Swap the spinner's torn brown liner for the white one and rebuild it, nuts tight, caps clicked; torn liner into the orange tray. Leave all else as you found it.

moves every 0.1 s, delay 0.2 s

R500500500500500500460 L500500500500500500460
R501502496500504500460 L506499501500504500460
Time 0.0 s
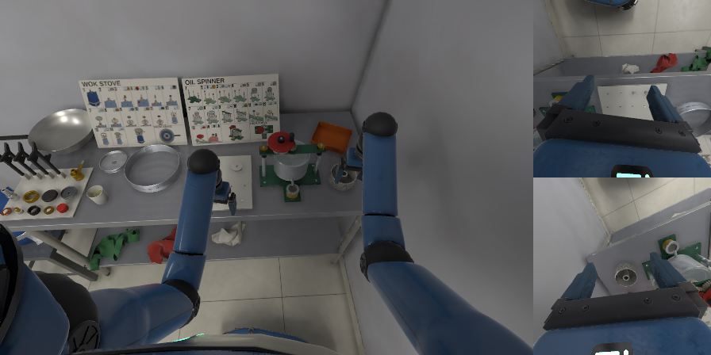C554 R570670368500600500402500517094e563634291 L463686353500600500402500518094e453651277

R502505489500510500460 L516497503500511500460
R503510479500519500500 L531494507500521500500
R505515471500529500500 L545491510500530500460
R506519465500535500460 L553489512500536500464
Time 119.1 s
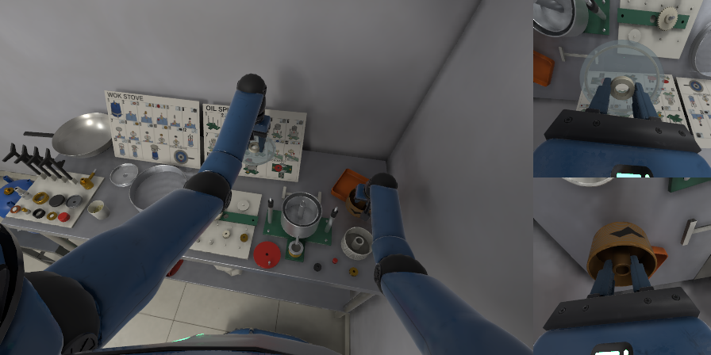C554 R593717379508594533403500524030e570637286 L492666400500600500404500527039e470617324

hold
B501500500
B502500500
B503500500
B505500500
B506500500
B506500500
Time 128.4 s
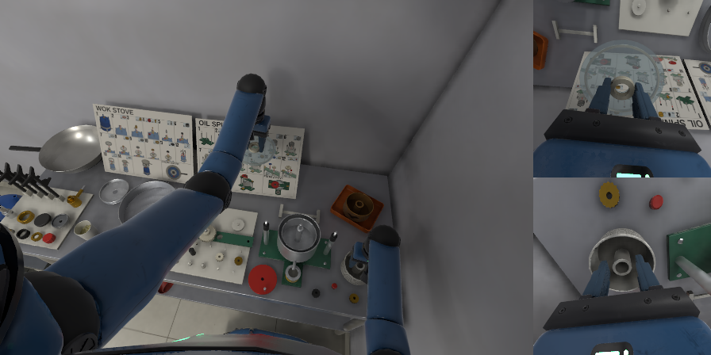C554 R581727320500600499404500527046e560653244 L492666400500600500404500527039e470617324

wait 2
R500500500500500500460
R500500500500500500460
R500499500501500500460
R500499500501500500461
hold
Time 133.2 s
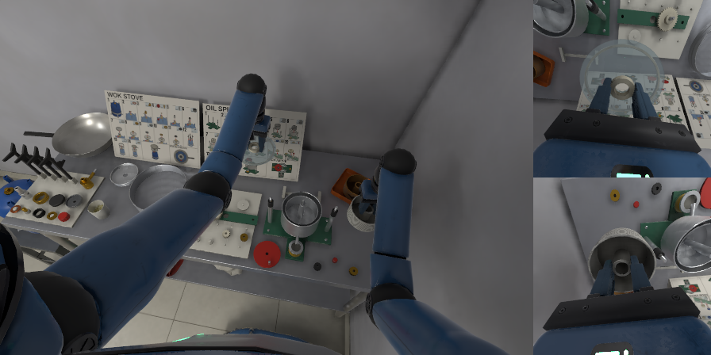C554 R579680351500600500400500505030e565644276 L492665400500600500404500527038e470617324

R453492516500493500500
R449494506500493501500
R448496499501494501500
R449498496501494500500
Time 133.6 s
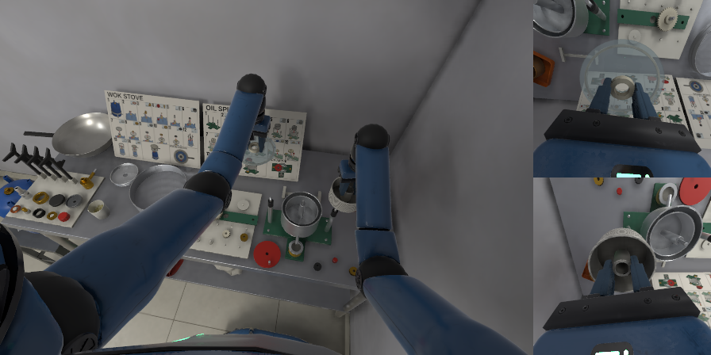C554 R563674362501600500400501495030e559638285 L492666400500600500404500527038e470617323

R453500495500494500500
R462503496500495501500
R472507498500496501500
R485512499
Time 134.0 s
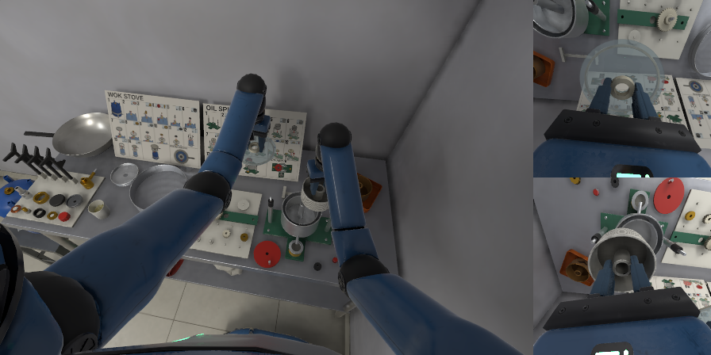C554 R541673362501600500401501485030e550638286 L492665400500600500404500527038e471617324

R495515499500499500500
R500514499
R501511499
R500506500
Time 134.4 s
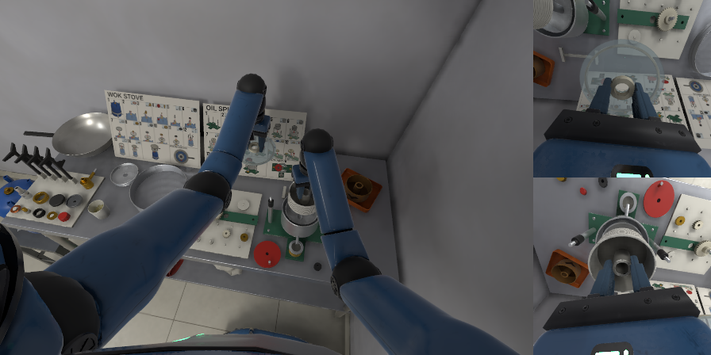C554 R533678361500600500402500481030e547638284 L492666400500600500404500527038e471617323

hold
R500499500
hold
hold
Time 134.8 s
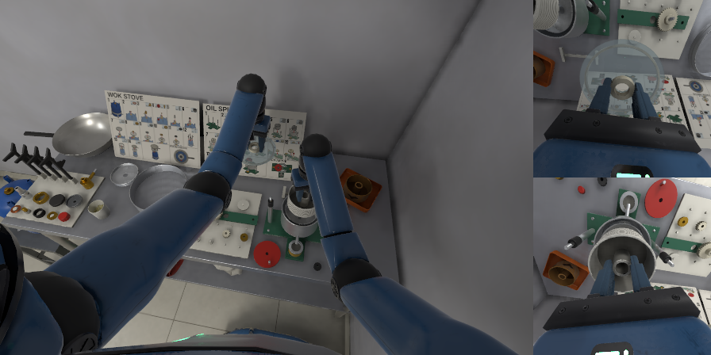C554 R533681361500600500402500481030e547639284 L492665400500600500404500527038e470617324

hold
R500499499
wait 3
R500500500
R499502500
R499504500
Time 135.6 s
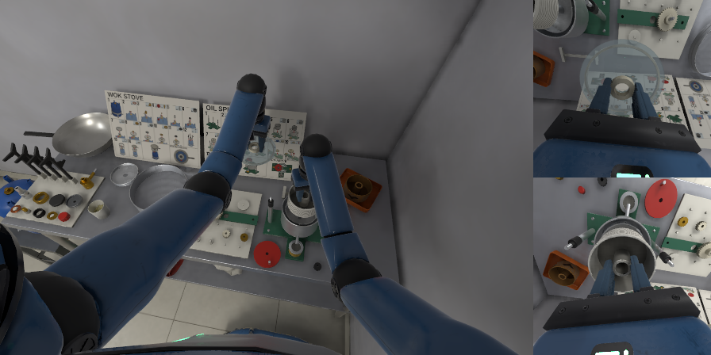C554 R533681361500600500402500481030e547639284 L492666400500600500404500527038e470617324

R500505500
R500505499
R500504499
R500503499
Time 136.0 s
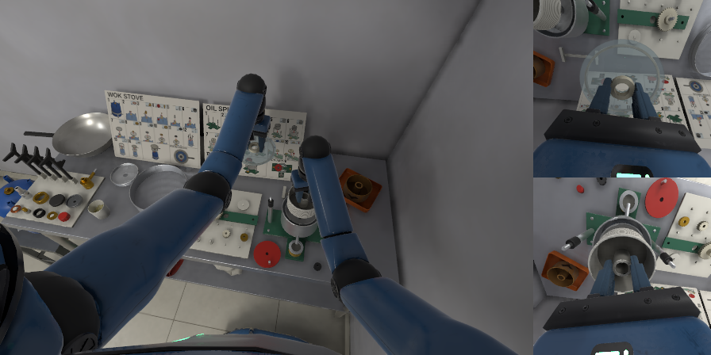C554 R532683361500600500402500481030e547639284 L492666400500600500404500527038e470617324

hold
R500500500
hold
hold
R500507499
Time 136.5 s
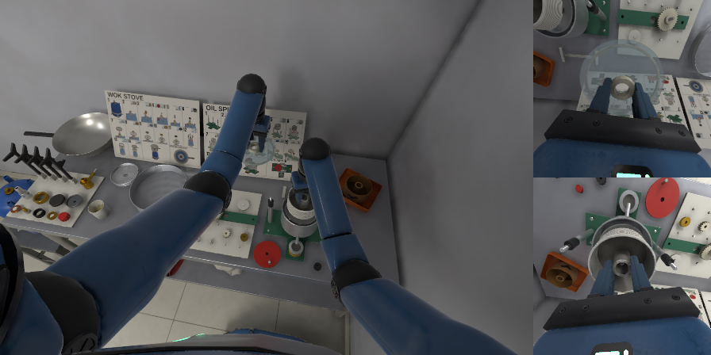C554 R532685361500600500402500481030e547639283 L492666400500600500404500527038e470617324

R500515499
R500520499
R500521500
R500522500
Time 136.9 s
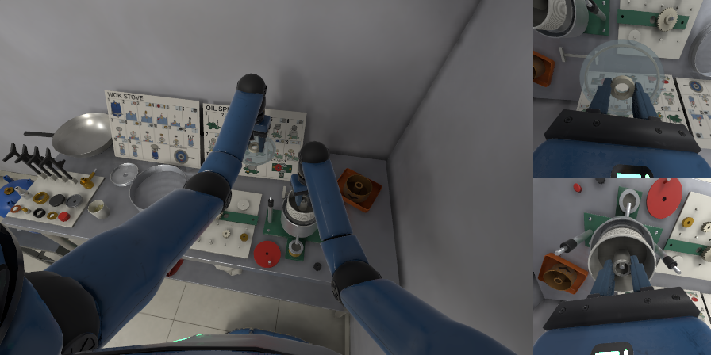C554 R532689361500600500402500481030e547640283 L492666400500600500404500527038e470617324

R500521499
R500521499
R500521500
R500517500
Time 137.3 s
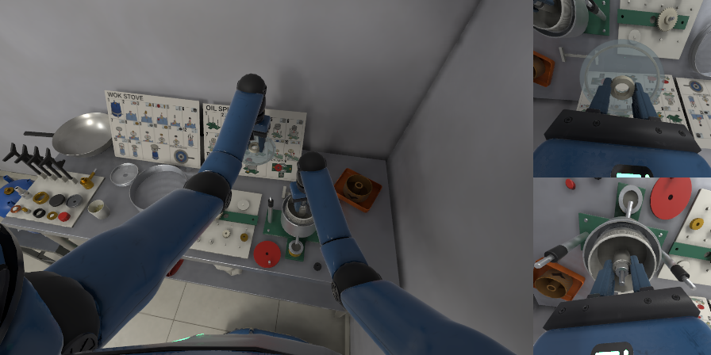C554 R533699361500600500402500481030e548640282 L492666400500600500404500527038e470617324

R500512499
R500506499
hold
hold
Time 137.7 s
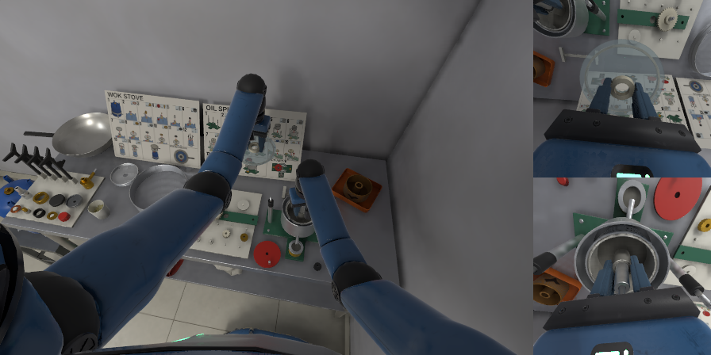C554 R533707361500600500402500481030e547640282 L492666400500600500404500527038e470617324

R500500499500500500516
hold
hold
hold
R500497500 L501499499
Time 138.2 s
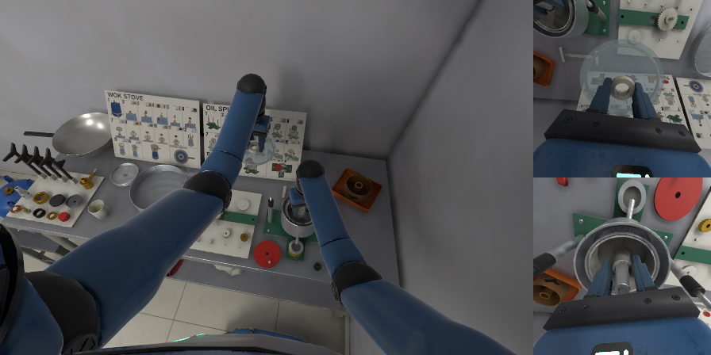C554 R533707361500600500402500481044e548640282 L492666400500600500404500527038e470617324

R500489500 L503500496500501500500
R500480500 L507501493500502500500
R500474500 L512502488500503500500
R500471499500498500500 L516502484500504500500
